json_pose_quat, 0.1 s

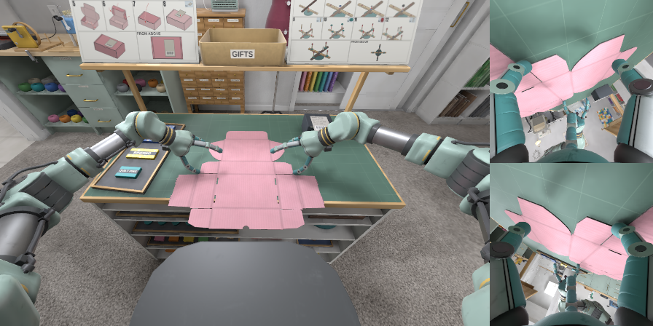R 615 -165 58, 28 60 -75, -93 35 -7, 133, tips 0 -75 147, 63 38 147, -64 37 147. L 618 153 58, 27 -61 -75, 94 33 7, 132, tips 0 75 147, 62 -38 147, -64 -37 146. Base. Head 0 46. Camera 106 0 544, 69 0 -72, 0 -100 0
{"right": {"position": [0.615, -0.165, 0.058], "rotation": [0.305, -0.543, 0.763, 0.174], "gripper": 0.133, "thumb": [0.000, -0.075, 0.147], "index": [0.063, 0.038, 0.147], "middle": [-0.064, 0.037, 0.147]}, "left": {"position": [0.618, 0.153, 0.058], "rotation": [0.309, 0.550, 0.755, -0.178], "gripper": 0.132, "thumb": [0.000, 0.075, 0.147], "index": [0.062, -0.038, 0.147], "middle": [-0.064, -0.037, 0.146]}, "base": [0.000, 0.000, 0.000], "head": [0.001, 0.803]}

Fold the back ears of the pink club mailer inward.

{"right": {"position": [0.614, -0.165, 0.056], "rotation": [0.307, -0.542, 0.763, 0.176], "gripper": 0.142, "thumb": [0.000, -0.074, 0.147], "index": [0.075, 0.044, 0.143]}, "left": {"position": [0.616, 0.153, 0.055], "rotation": [0.310, 0.549, 0.755, -0.180], "gripper": 0.142, "thumb": [0.000, 0.074, 0.146], "index": [0.079, -0.046, 0.141]}}
